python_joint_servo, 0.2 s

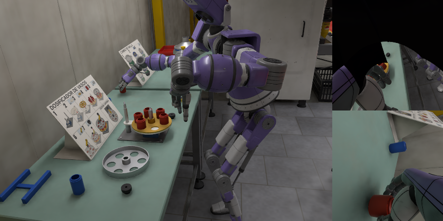R joints 52 47 -3 53 84 -52 -113, 597 -529 47, 57 -35 -74, 52 85 0, 39, tips 15 19 124, 24 74 125, 7 73 125, -10 40 63. L joints 117 96 -82 98 128 -96 -82, 330 419 262, 0 0 -100, 0 100 0, 51, tips 15 -14 125, 24 -80 125, 6 -80 126, -10 -40 66. Torso joints 440. Base. Camera 476 1312 713, -8 -90 -43, -99 13 -8
right.servo_j([0.916, 0.819, -0.045, 0.931, 1.467, -0.913, -1.969])
right.gripper.move(0.039)
right.move_thumb(0.015, 0.019, 0.124)
right.move_index(0.024, 0.074, 0.125)
right.move_middle(0.007, 0.073, 0.125)
right.move_ring(-0.010, 0.040, 0.063)
left.servo_j([2.038, 1.668, -1.436, 1.708, 2.241, -1.679, -1.439])
left.gripper.move(0.051)
left.move_thumb(0.015, -0.014, 0.125)
left.move_index(0.024, -0.080, 0.125)
left.move_middle(0.006, -0.080, 0.126)
left.move_ring(-0.010, -0.040, 0.066)
torso.move(0.440)
base.move(0.000, 0.000, 0.000)

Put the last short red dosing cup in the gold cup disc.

right.servo_j([0.847, 0.879, -0.037, 1.130, 1.436, -0.934, -1.797])
right.gripper.move(0.024)
right.move_thumb(0.016, 0.031, 0.123)
right.move_index(0.023, 0.068, 0.125)
right.move_middle(0.006, 0.068, 0.124)
right.move_ring(-0.010, 0.040, 0.061)
left.servo_j([2.037, 1.669, -1.436, 1.707, 2.241, -1.679, -1.440])
left.move_thumb(0.015, -0.013, 0.125)
